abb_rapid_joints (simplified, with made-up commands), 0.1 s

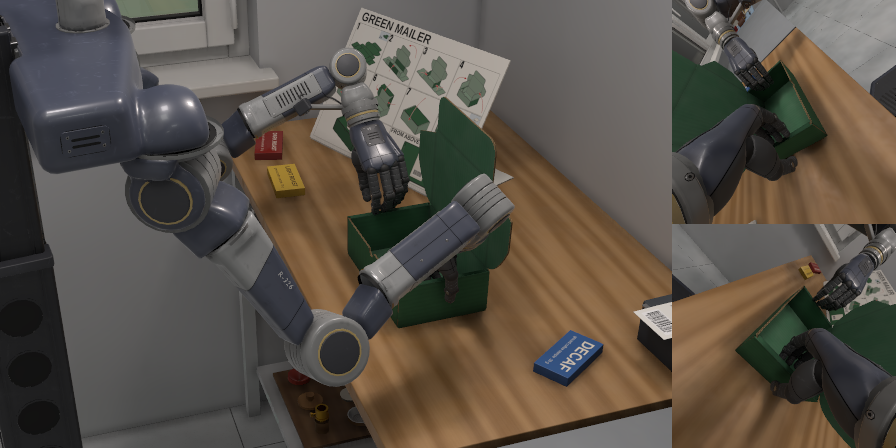R joints 27 41 -37 77 61 -95 -77, 515 -128 863, 14 1 -99, -7 100 0, 34, tips 15 22 125, 21 71 125, 4 72 125, -13 72 122, -27 74 109. L joints 22 45 -30 74 60 -101 -72, 519 129 890, 6 -2 -100, 3 100 -2, 33, tips 15 -22 124, 21 -71 126, 4 -70 125, -12 -71 121, -27 -74 109. Torso joints 566. Base. Camera -192 -1319 1769, 35 79 -50, 91 -41 0
T_ROB_R: MoveAbsJ [27.4,41.3,-37.4,77.1,60.8,-95.2,-76.9], v10, fine, tool0;
T_ROB_R: g_MoveTo 34.2;
T_ROB_R: Set_thumb [15.0,22.2,124.6];
T_ROB_R: Set_index [21.4,71.2,125.2];
T_ROB_R: Set_middle [3.9,71.6,125.5];
T_ROB_R: Set_ring [-12.6,72.0,121.8];
T_ROB_R: Set_little [-27.4,73.6,108.8];
T_ROB_L: MoveAbsJ [22.5,44.6,-29.7,74.4,60.4,-101.2,-72.2], v10, fine, tool0;
T_ROB_L: g_MoveTo 33.2;
T_ROB_L: Set_thumb [15.1,-22.4,124.2];
T_ROB_L: Set_index [21.2,-70.7,125.7];
T_ROB_L: Set_middle [4.1,-70.5,124.6];
T_ROB_L: Set_ring [-12.3,-71.4,121.2];
T_ROB_L: Set_little [-27.4,-74.2,109.0];
Set_torso [565.8];
Set_base [0.0,0.0,0.0];

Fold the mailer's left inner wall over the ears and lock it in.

T_ROB_R: MoveAbsJ [27.2,41.5,-37.4,76.8,60.9,-95.1,-76.9], v20, fine, tool0;
T_ROB_R: Set_thumb [14.8,22.4,124.6];
T_ROB_R: Set_index [21.4,71.1,125.2];
T_ROB_R: Set_middle [3.7,71.8,125.6];
T_ROB_R: Set_ring [-12.8,72.4,121.3];
T_ROB_R: Set_little [-27.3,73.7,108.7];
T_ROB_L: MoveAbsJ [22.3,44.2,-30.4,73.6,59.3,-100.7,-72.6], v50, fine, tool0;
T_ROB_L: g_MoveTo 37.6;
T_ROB_L: Set_thumb [15.3,-22.3,124.2];
T_ROB_L: Set_index [21.2,-73.9,126.9];
T_ROB_L: Set_middle [4.1,-75.6,128.1];
T_ROB_L: Set_ring [-12.3,-71.5,121.2];
T_ROB_L: Set_little [-27.4,-74.4,109.2];
Set_base [0.0,-0.1,0.0];
